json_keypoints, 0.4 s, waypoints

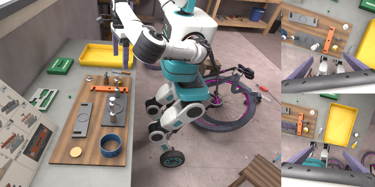R 336 -149 322, 0 0 -100, 0 -100 0, 128. L 387 135 208, 0 1 -100, 36 -93 -1, 128. Base. Camera 364 911 656, -9 -75 -65, -100 6 7
{"right": {"points": [335.7, -149.6, 442.0, 336.0, -75.1, 322.3, 335.8, -223.1, 321.7]}, "left": {"points": [387.5, 134.0, 328.3, 414.1, 65.7, 207.9, 360.2, 203.5, 208.7]}, "base": [0.0, 0.0, 0.000]}

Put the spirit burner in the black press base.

{"right": {"points": [336.4, -149.3, 442.0, 336.3, -75.3, 322.0, 336.1, -223.3, 322.0]}, "left": {"points": [397.1, 105.6, 266.6, 432.7, 78.0, 146.7, 361.1, 132.6, 146.6]}, "base": [-0.1, 0.1, 0.000]}
